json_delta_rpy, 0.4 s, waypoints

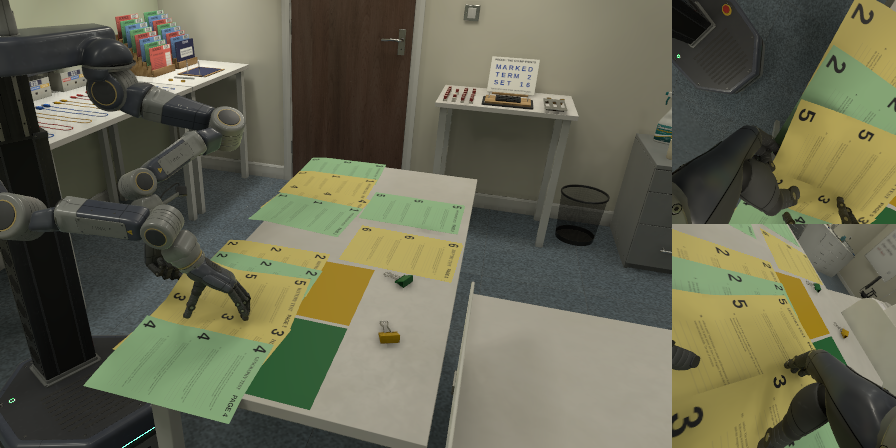R 612 108 782, -1 -14 -99, 49 86 -13, 96, tips 15 -12 123, 21 105 124, 4 106 125, -12 107 122, -28 104 102. L 473 132 805, 90 4 -44, 44 3 90, 25, tips 15 -19 124, 15 -74 125, 6 -44 74, -10 -40 66, -22 -40 59. Base. Camera 1439 -438 1490, -59 67 -45, 74 67 3

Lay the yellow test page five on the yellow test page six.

{"right": {"position": {"x": -0.4, "y": -0.9, "z": -1.9}, "rotation": {"roll": -0.4, "pitch": 0.3, "yaw": -0.1}, "thumb": {"thumb_x": -0.1, "thumb_y": -0.1, "thumb_z": 0.1}, "index": {"index_x": 0.0, "index_y": 0.6, "index_z": 0.0}, "middle": {"middle_x": -0.6, "middle_y": 0.5, "middle_z": 0.4}, "little": {"little_x": 0.0, "little_y": 0.0, "little_z": 0.1}}, "left": {"position": {"x": -35.1, "y": 70.4, "z": 0.4}, "rotation": {"roll": 0.0, "pitch": 0.1, "yaw": 0.1}, "thumb": {"thumb_x": 0.2, "thumb_y": 0.4, "thumb_z": 0.0}, "index": {"index_x": -0.1, "index_y": 0.0, "index_z": 0.0}, "middle": {"middle_x": -0.2, "middle_y": 0.1, "middle_z": 0.8}, "ring": {"ring_x": 0.0, "ring_y": 0.0, "ring_z": -0.4}, "little": {"little_x": 0.4, "little_y": -0.2, "little_z": -0.7}}}
